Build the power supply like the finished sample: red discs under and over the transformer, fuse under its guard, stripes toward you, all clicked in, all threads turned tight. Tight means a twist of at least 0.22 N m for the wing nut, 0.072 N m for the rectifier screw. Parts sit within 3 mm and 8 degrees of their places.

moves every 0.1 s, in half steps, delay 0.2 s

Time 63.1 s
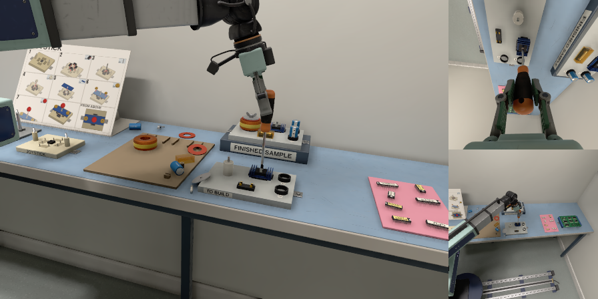C522 R526543439534594493519501598032e485492433

R510504504500652500500
R510504502500654500500
R510504500500654500500
R510504498500654500500
R508504496500654500500
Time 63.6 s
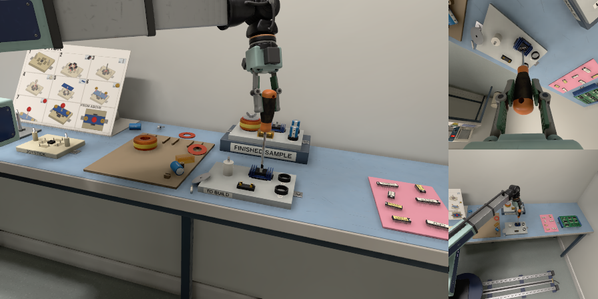C522 R528543440509594467596501528032e501492448

R508504496500630500500
R504504496500584500500
hold
hold
hold
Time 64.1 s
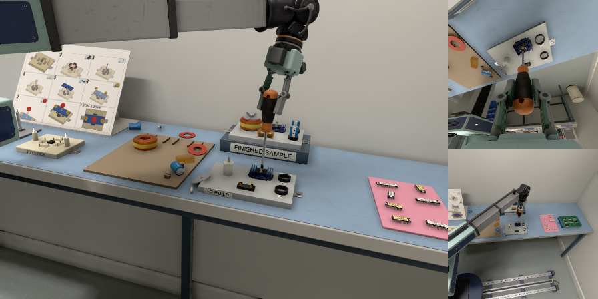C522 R530543440477594474576501435032e520492444

hold
R500498500
R500492500500492500500
R498492502500452500500
R494492504500404500500
R490498504500366500500
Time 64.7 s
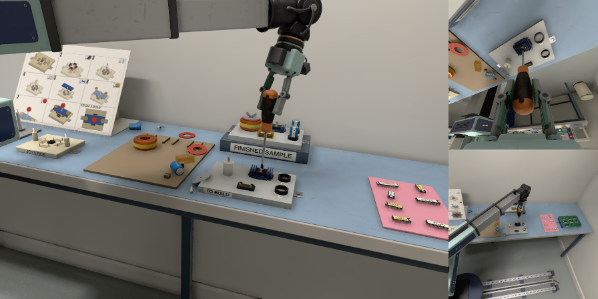C522 R530543440476594475573501432032e520491444

R490498502498352500500
R490500500498348500500
R490500498500348500500
R490500496500348500500
R492498494500350500500
